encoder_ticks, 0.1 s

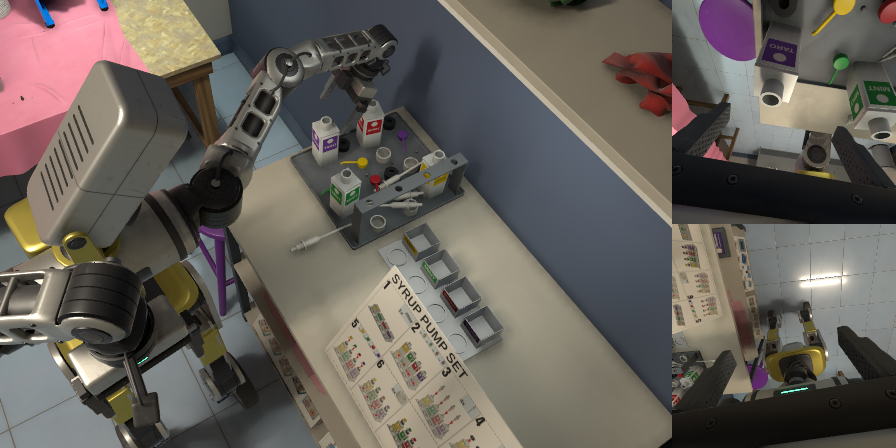R joints 161 3 -124 64 -18 107 -131, 340 -25 587, 0 0 -100, 0 -100 0, 110. L joints 78 127 -110 44 112 -104 -10, -139 653 195, -11 -48 -87, 98 -22 0, 110. Torso joints 479. Base. Camera 642 -20 1302, -40 36 -84, 62 78 4
3881,2086,636,2771,1841,3268,553,110,2932,3489,794,2552,3325,859,1932,110,479,0,0,2048

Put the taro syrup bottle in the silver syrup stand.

3881,2086,636,2771,1841,3269,553,110,2975,3417,749,2382,3309,826,1839,110,479,0,0,2048
